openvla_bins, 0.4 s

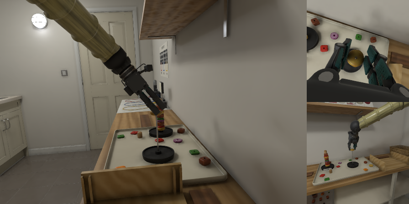R 14 15 720, 65 74 20, 11 17 -98, 42. Camera 343, -5 -98 -17

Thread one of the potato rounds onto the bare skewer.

130 162 134 128 128 128 87
